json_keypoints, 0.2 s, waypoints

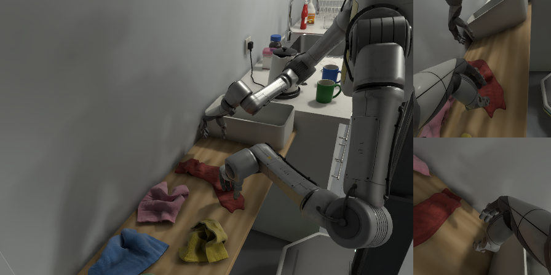R 589 -39 91, -1 0 -100, 100 7 -1, 59, tips 12 13 134, 25 88 136, 6 89 135, -11 89 132. L 414 223 55, 2 -2 -100, -61 79 -3, 30, tips 15 -28 134, 24 -73 135, 6 -74 135, -11 -74 131. Camera 139 1014 818, 35 -77 -54, -92 -38 -6
{"right": {"points": [589.9, -39.4, 211.0, 549.3, -42.1, 91.3, 628.5, -36.6, 90.7], "thumb": [12.4, 13.0, 134.2], "index": [24.8, 88.5, 135.7], "middle": [6.3, 88.8, 135.5], "ring": [-11.2, 89.1, 131.6]}, "left": {"points": [412.0, 225.9, 174.8, 399.3, 242.6, 54.0, 429.5, 203.3, 55.6], "thumb": [14.8, -27.5, 134.2], "index": [24.5, -73.1, 135.0], "middle": [6.2, -73.7, 135.3], "ring": [-11.5, -74.3, 131.5]}}

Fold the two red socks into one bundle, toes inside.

{"right": {"points": [590.0, -39.4, 210.9, 549.4, -42.2, 91.2, 628.7, -36.6, 90.6], "thumb": [12.7, 12.8, 134.2], "index": [24.7, 88.3, 135.7], "middle": [6.3, 88.6, 135.4]}, "left": {"points": [406.5, 234.9, 162.0, 394.8, 249.6, 40.8, 425.2, 210.1, 43.4], "thumb": [14.6, -27.4, 134.2]}}
